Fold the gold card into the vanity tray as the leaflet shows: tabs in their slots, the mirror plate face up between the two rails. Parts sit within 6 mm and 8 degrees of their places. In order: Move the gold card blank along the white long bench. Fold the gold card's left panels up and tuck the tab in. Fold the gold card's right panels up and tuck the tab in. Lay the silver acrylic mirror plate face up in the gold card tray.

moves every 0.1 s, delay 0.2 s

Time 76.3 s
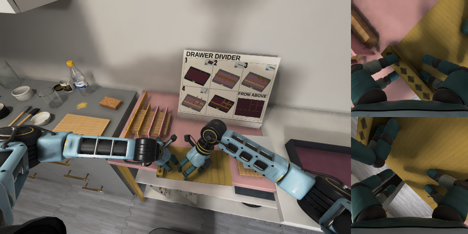C549 R514648308470593478576537554044t519471614i519532616m481532616r481470615e588596269 L490650328524588540563517424039t519528613i519472612m481472612r481529613e405579294 E510549

R505483502500511500500t500501500i500497499m500497499r500503499 L469500505499501500500r500499499
R507489504500515499500t500506497i500490496m500490496r500509496 L458500508500502500500
R510494505500519499500t500502499i500500499m500499499r500502499 L457500509500502500500m500499500r500501501
R510496505500520499500t500508495i500491494m500491494r500511494 L465500507
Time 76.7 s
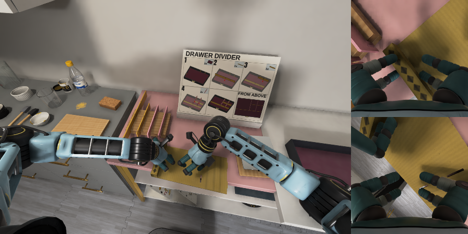C549 R515642309467592481581538545030t519476610i519523610m481523610r481477609e590596268 L481650329525589539562516424041t519528613i519471613m481472612r481527611e398576290 E510549

R511497506501520499500t500500501i500501500m500501500r500498501 L479500504
R510497506501519499500
R509498505501516499500t500497502
R506498503500512499500 Li500500499
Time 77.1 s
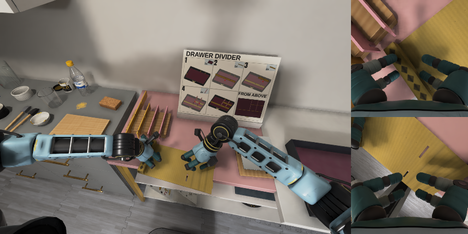C549 R518641311465593489589537528022t519481608i519519607m481519607r481482607e594596265 L473650331526589539561516423041t519528613i519471614m481472612r481528612e392572285 E510549

R504499501500507499500
hold
R501500499 Li500501500
hold
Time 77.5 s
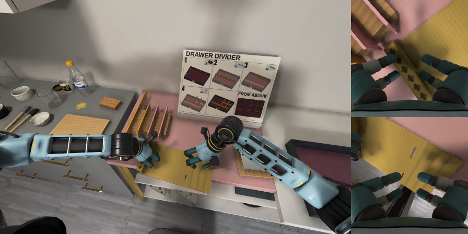C549 R520641313465593494592536516026t519478609i519521609m481521609r481478609e595596264 L472650331525589539561516423041t519528613i519471613m481472612r481528612e392572285 E510549

hold
R503500497500501500500 L500496499t500511510i500488512m500487513r500513513
R506500494500502500500 L500490499t500512512
R510500491500503500500 L500480499i500487511
R512500488500504500500 L501472499499501500500
